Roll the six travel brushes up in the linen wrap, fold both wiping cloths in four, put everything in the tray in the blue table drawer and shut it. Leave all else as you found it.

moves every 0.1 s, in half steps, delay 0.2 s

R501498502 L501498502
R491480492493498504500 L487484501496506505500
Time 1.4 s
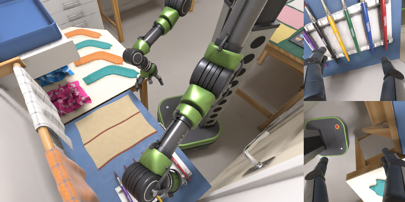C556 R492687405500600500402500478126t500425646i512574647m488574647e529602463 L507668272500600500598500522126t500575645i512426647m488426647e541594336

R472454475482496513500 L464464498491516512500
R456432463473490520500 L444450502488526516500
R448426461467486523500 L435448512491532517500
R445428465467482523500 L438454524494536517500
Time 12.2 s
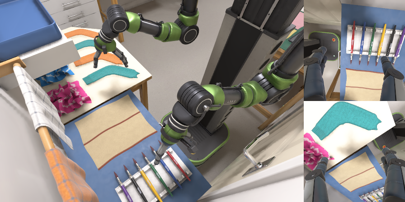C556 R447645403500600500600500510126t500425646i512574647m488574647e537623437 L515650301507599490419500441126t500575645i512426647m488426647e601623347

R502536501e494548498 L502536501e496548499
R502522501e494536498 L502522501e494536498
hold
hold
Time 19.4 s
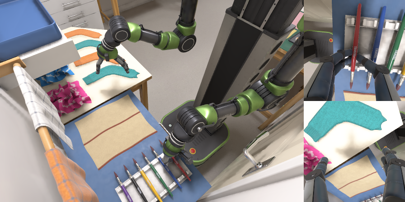C556 R447655403500600500600500510126t500425646i512574647m488574647e536634437 L518681302506599492419500441007t500512645i512488647m488488647e608634350

L502488501
L502474501
L495454507
L487444515
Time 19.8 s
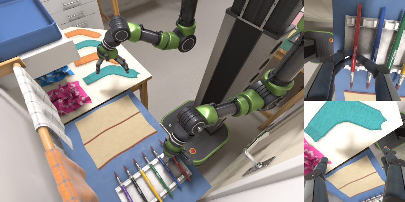C556 R447655403500600500600500510126t500425646i512574647m488574647e536634437 L518679302506599492419500441007t500512645i512488646m488488646e607634350

L468452531
L449468547
L438482556
L434490561
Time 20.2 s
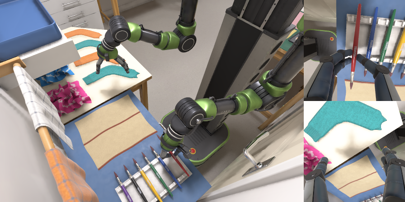C556 R447654403500600500600500510126t500425646i512574647m488574647e536634437 L514671305506599491419500441007t500512645i512488646m488488646e605634349

L436494562502502501500
L436494562
L438496564
L436498565
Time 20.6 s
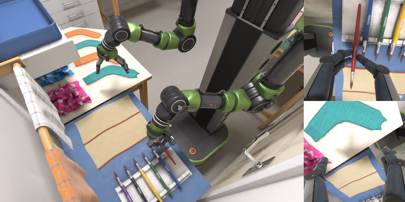C556 R447655403500600500600500510126t500425646i512574647m488574647e536634437 L502670316506599491419500442007t500512645i512488646m488488646e596634346

L438500566
L438500566
L441502566
L442502567
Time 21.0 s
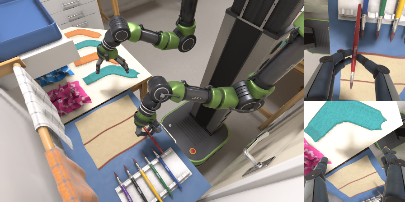C556 R447655403500600500600500510126t500425646i512574647m488574647e536634437 L490670328506599492418500442007t500512645i512488646m488488646e586633346

L446504569
L444504571
L444506571
L445512567
